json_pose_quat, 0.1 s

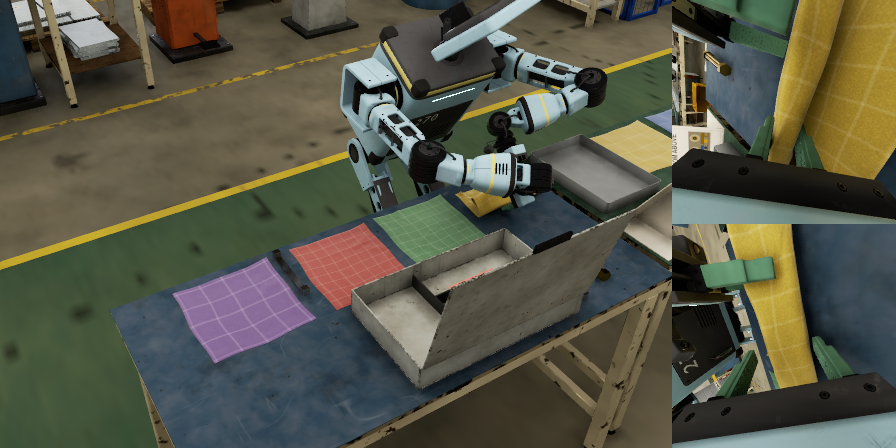R 460 -24 53, -70 9 -71, 71 0 -70, 77. L 439 75 33, 70 -10 -70, -71 2 -71, 28. Base. Camera 1695 -1349 1272, -68 41 -61, 52 85 -1
{"right": {"position": [0.460, -0.024, 0.053], "rotation": [0.298, -0.665, -0.641, 0.240], "gripper": 0.077}, "left": {"position": [0.439, 0.075, 0.033], "rotation": [0.242, -0.634, 0.671, -0.300], "gripper": 0.028}, "base": [0.000, 0.000, 0.000]}

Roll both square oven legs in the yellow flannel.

{"right": {"position": [0.455, -0.024, 0.049]}, "left": {"position": [0.440, 0.075, 0.032], "rotation": [0.241, -0.634, 0.671, -0.299], "gripper": 0.019}}
